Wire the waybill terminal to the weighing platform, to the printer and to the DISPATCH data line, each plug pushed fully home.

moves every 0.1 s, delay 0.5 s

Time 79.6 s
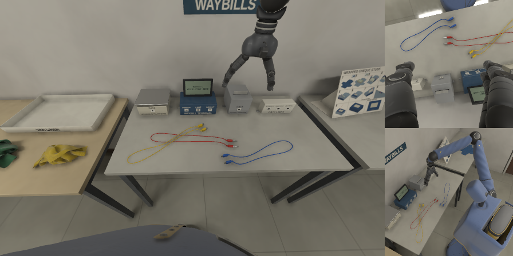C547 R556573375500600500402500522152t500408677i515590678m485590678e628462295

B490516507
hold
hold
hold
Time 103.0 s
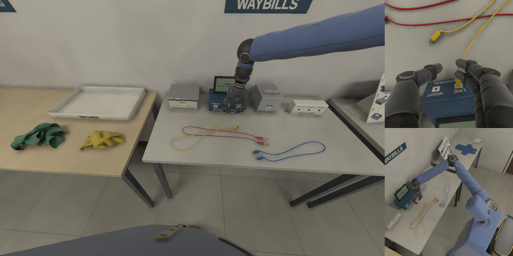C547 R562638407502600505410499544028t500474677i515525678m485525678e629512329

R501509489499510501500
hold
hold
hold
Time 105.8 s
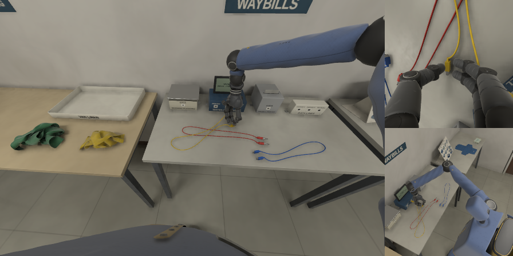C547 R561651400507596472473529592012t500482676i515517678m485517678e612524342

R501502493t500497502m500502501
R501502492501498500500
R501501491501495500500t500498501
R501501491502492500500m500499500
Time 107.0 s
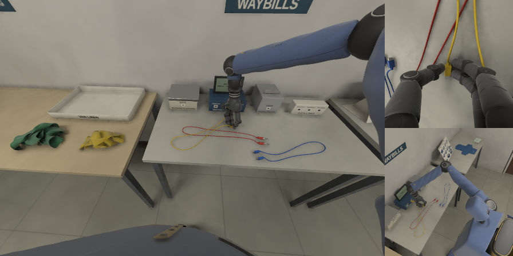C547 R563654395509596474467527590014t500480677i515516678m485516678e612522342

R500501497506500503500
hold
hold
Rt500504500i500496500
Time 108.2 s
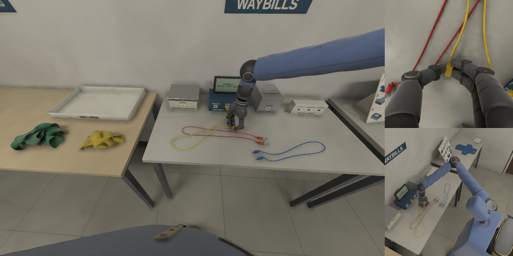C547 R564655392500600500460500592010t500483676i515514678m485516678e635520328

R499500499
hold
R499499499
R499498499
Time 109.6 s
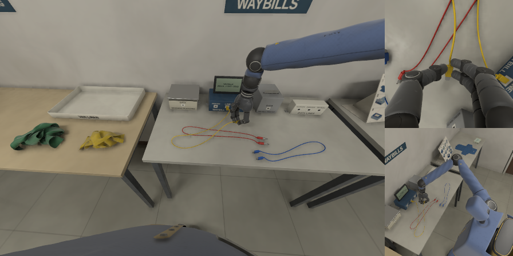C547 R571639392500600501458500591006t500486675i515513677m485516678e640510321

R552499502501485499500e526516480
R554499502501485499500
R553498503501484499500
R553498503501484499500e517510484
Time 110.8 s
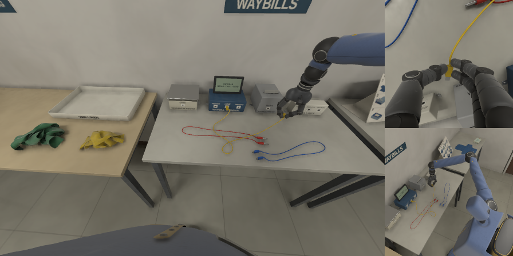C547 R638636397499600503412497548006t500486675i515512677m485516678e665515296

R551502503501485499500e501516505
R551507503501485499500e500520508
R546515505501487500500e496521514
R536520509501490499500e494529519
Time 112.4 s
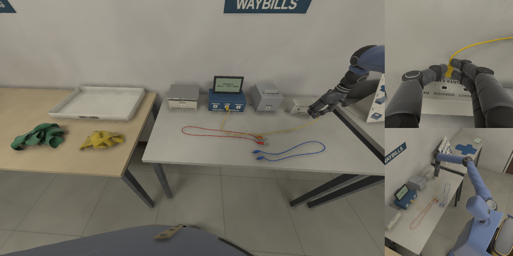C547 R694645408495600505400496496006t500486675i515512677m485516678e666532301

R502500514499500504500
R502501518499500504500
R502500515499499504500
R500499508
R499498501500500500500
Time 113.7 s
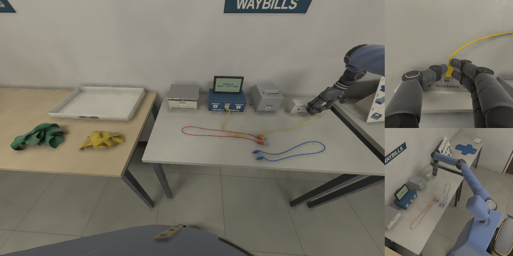C547 R696645416488599503401489495006t500486675i515512677m485516678e654538315

R499501499500499501500
R499502501
R498502502
R499500501500500500500
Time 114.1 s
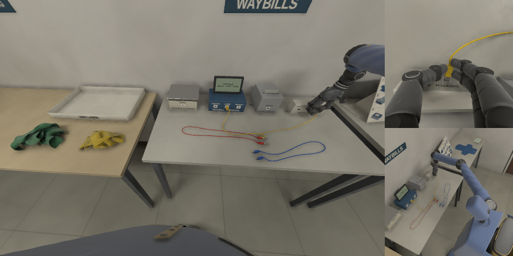C547 R696645416489599503401489495006t500486675i515512677m485516678e655538315

R499498501
R498498502
R498498503
hold
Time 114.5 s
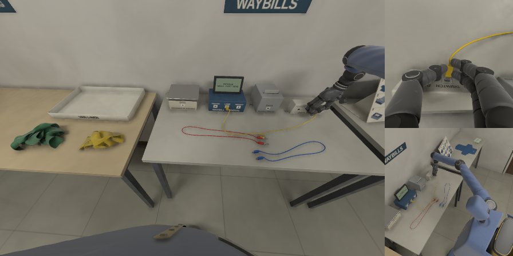C547 R696647417487599503401488494006t500486675i515512677m485516678e652540317

hold
hold
hold
hold
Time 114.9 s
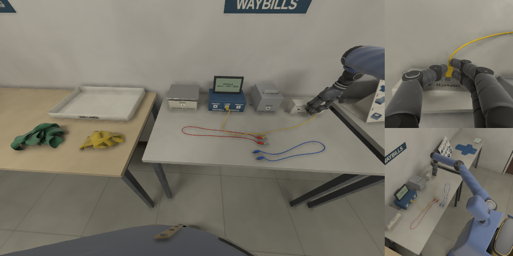C547 R696646418487599503401487494006t500486675i515512677m485517678e650541320

R498499503t500529484i500477489m500473488
R498499506t500530483i500476488m500472487
R498499509
R498499510
R497499509
hold
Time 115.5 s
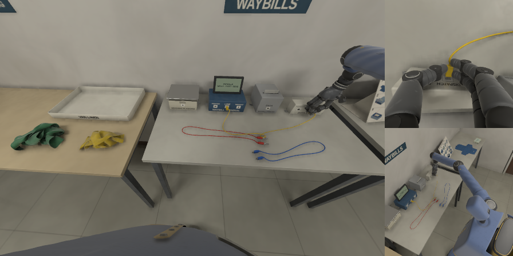C547 R697646418487599502401487494006t500486675i515512677m485517678e649542322

hold
hold
R498499501i500477489
R499498498t500521489i500484493m500479491
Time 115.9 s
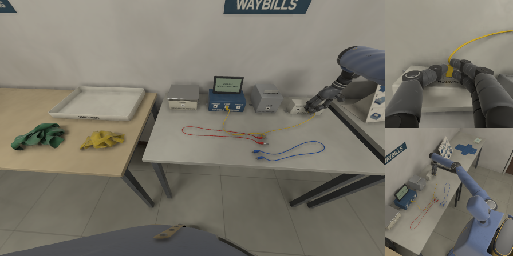C547 R697646421487599502401487494005t500487675i515511677m485517678e643545327

Rt500504497i500499498m500493496
R499499498501501499500t500492501i500509501m500503499
R497499496502504496500t500490502i500510502m500504500
R495499493503508493500t500490502i500510502m500504500
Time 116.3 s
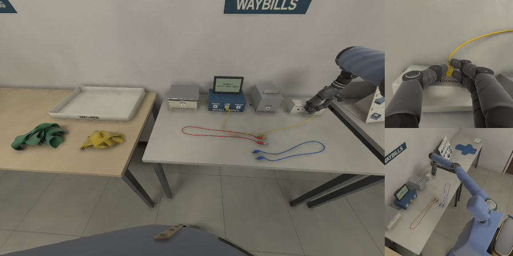C547 R697646421487599501401487494005t500487675i515511677m485517678e644545327

R495497490504509492500t500496501i500504501
R494496491504509492500m500501500
R495496495503506495500t500501500i500499500
hold
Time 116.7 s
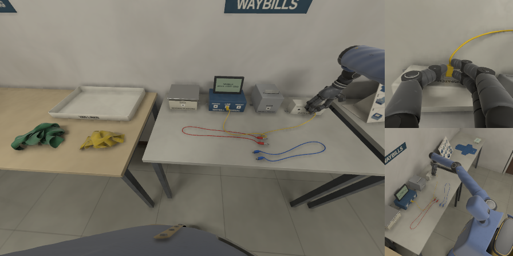C547 R697646419488599502401488495013t500483675i515516677m485519678e650542321

hold
hold
hold
hold
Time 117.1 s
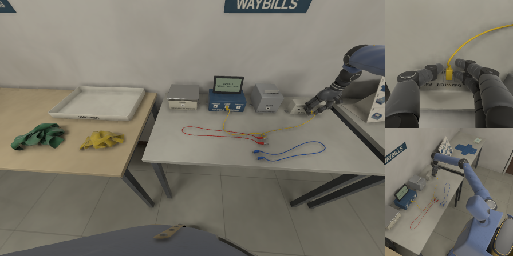C547 R695646417500600508400500508024t500476677i515522678m485522678e662537307

R499497498
R499497498
hold
hold
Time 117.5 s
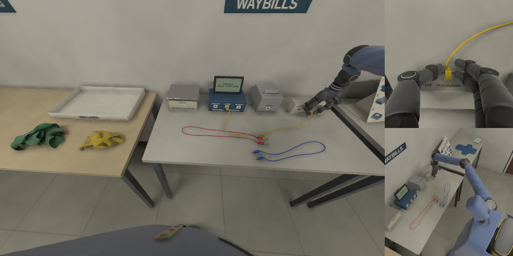C547 R695646416501600509400500509023t500477677i515522678m485522678e663537306

Rt500505500i500495500m500495500
hold
Rt500505500i500495500m500495500
Rt500505500i500495500m500499500
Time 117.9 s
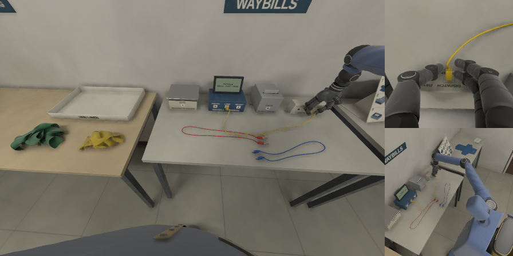C547 R695646416501600509400500508023t500477677i515522678m485522678e663537306

Rt500505500i500495500m500501500
Rt500505500i500495500m500501500
Rt500500499i500495500
R498498499t500499500i500495500
Ri500494500
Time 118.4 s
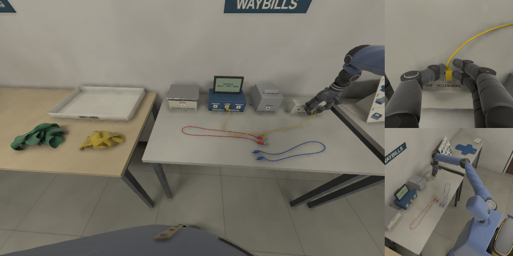C547 R695646416501600509400500508012t500483677i515516678m485518678e663537306

Ri500494500
Ri500494500
Rt500509496i500494497m500492497
Rt500517493i500490494m500486495
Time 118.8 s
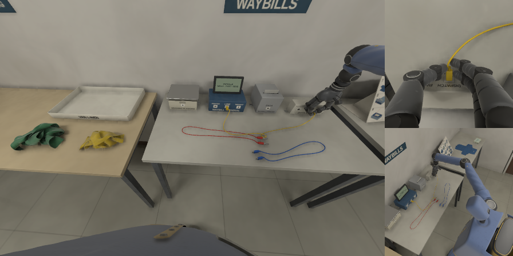C547 R695646416501600509400500508008t500485676i515510678m485520678e663537306

Rt500517493i500491494m500486495
Rt500514494
hold
Rt500514494
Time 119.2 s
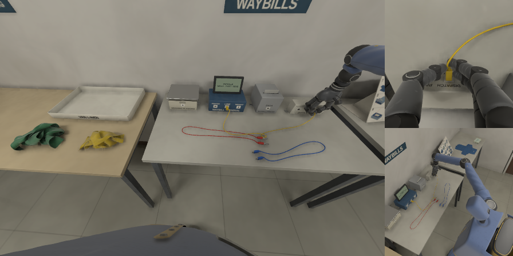C547 R695646416501600509400500508003t500486676i515503678m485519678e663537306

hold
R499498501
R499498503
R500498506t500517492i500490495m500483494
R500499509t500520490i500488494m500480493
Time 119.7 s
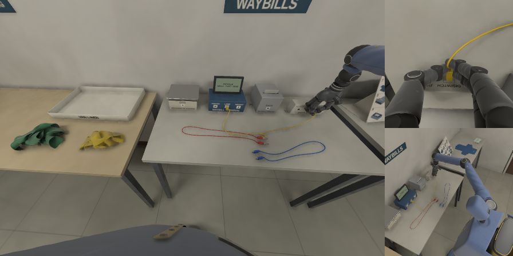C547 R695646416501600509400500508000t500489675i515501676m485518678e663537306

R500499511t500523487i500485492m500477491
R500498514t500525485i500483491m500474489
R500498511t500528483i500481489m500470487
R499498503t500529483i500481489e499499501
R499498498
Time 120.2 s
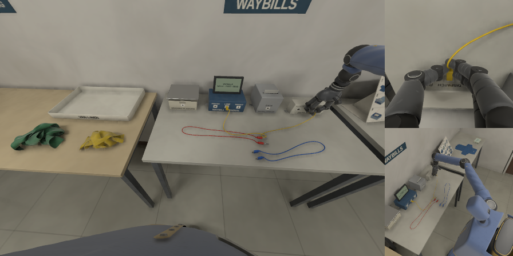C547 R696646417500600508400500508000t500490675i515500675m485520678e661538309

hold
R498497501
hold
hold
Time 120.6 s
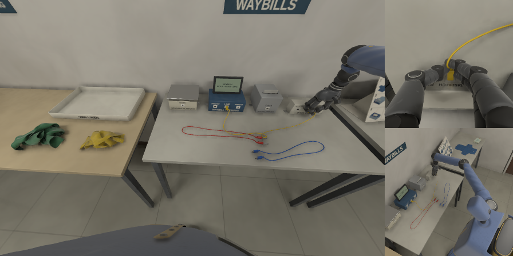C547 R696646418500600508400500508000t500491675i515499675m485521678e661537310

R498497500t500525484i500484490m500472488
R498497498t500511493i500498497m500484494
R499497498t500491500i500517502m500498498
R499495498t500483502i500521503m500505500
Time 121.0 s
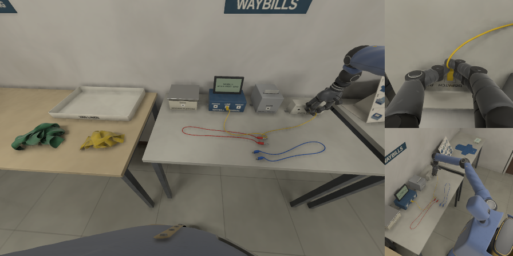C547 R696646417500600509400500508000t500491675i515499675m485520678e662536307

R499489496t500482503i500527504m500505500
R499484494t500489502i500516502m500505500
R498482494t500497501i500507501m500502500
R498482495i500501500
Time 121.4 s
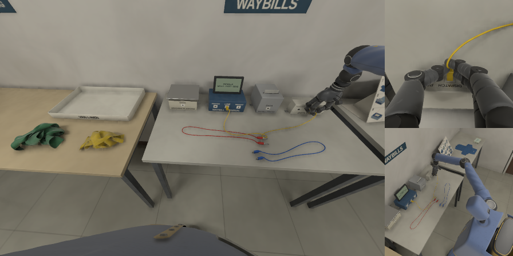C547 R696646416500600509400500508000t500489674i515501674m485520678e662536306

R498488497t500501500i500499500m500499500
hold
R499499499
hold
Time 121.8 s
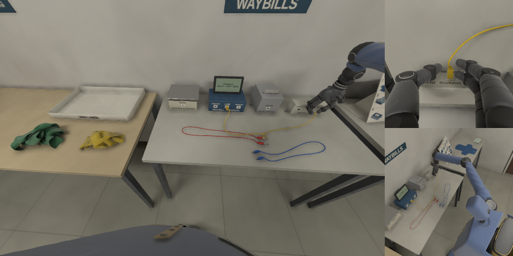C547 R696642415501600509400500508030t500473677i515526678m485525678e664534304

hold
hold
R498498499
hold
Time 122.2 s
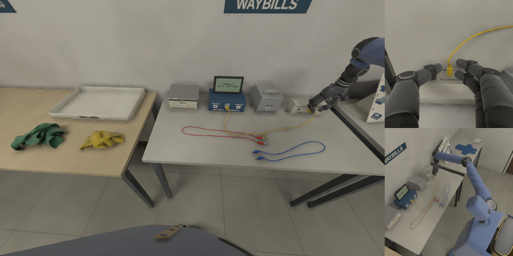C547 R696638414501600509400500508029t500474677i515525678m485525678e664532303

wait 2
Rt500497501i500503501m500503501
Rt500481505i500518505m500519505
Rt500458506i500536505m500537505
Rt500448500i500553500m500554500
Rt500458495i500547495m500547495
Rt500476494i500530494
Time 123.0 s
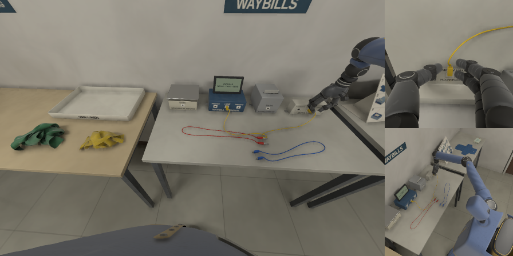C547 R696639414501600509400500508030t500473677i515525678m485525678e664532303

Rt500486496
hold
Rt500497499
R495498494t500509500i500492500m500492500
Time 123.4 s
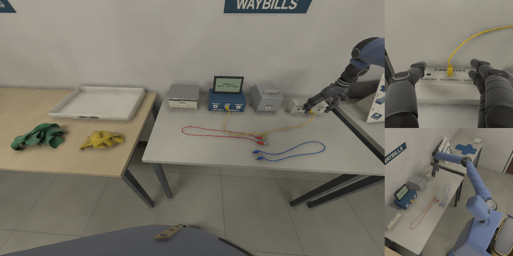C547 R696639414501600509400500508122t500426682i515570683m485571683e664532303

R488498485t500513500i500488500m500488500
R478497476500503500500t500511500i500489500m500489500
R465497471500509500500t500509500i500489500m500489500
R455498472499517500500t500507500i500489500m500489500e514500478
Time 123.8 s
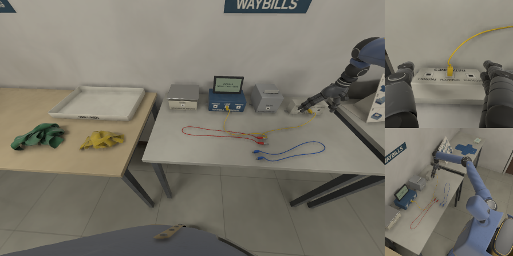C547 R696639414501600509400500508152t500407676i515590678m485590678e664532303

R450498476498523501500t500506500i500489500m500489500e507499488
R446498481498526501500t500506500i500489500m500489500e503501495
R446498482498527501500t500507500i500489500m500489500e499495500
R447499481498528502500t500508500i500489500m500489500e497494503
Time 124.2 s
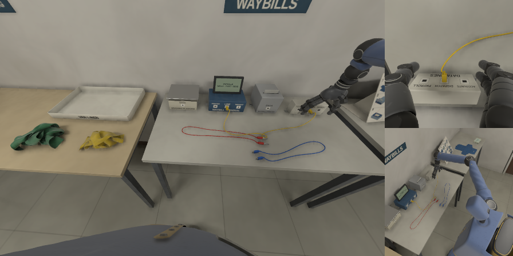C547 R689638407501600509401500512135t500420677i515577678m485577678e669530295

R447498481498528502500t500508500i500489500m500489500e495491505
R447499481498528502500t500509500i500489500m500489500e493489507
R446498482499528502500t500509500i500496500m500495500e494493507
R446498482499528502500t500509500i500495500m500495500e492491509
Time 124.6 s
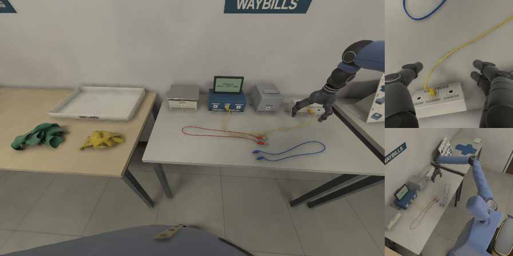C547 R664638396504600506414501551109t500430677i515562678m485561678e675528286

R446498482499528502500t500509500e491492511
R446499482499528502500t500509500m500498500e493499511
R446500481499528502500t500507499i500492499m500493499e494503511
R447504481499527502500t500502500i500499500m500499500e490494513
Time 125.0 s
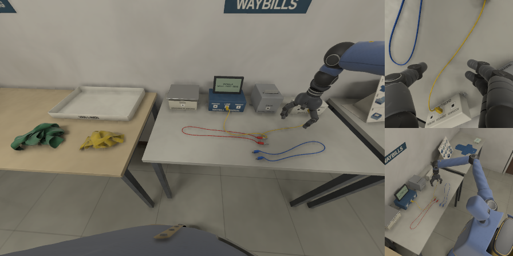C547 R641638388504600503443500582086t500441677i515550678m485549678e673523287

R449510482499526503500t500501500i500501500m500501500e489497515
R457513484500521502500e493507513
R469515487500515502500e497514510
R482512492500509502500e499511506
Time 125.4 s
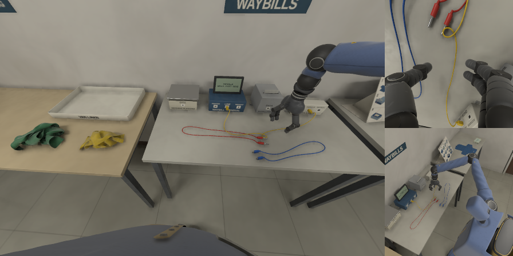C547 R621638380503600501477499597074t500450677i515547678m485547678e670520290

R492505497
R497500498
hold
hold
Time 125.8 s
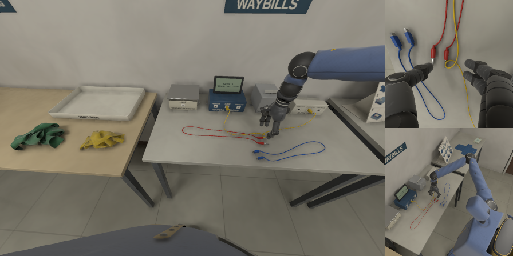C547 R600644372501600500515500599071t500452677i515546678m485546678e666521297

hold
hold
R499499500
hold
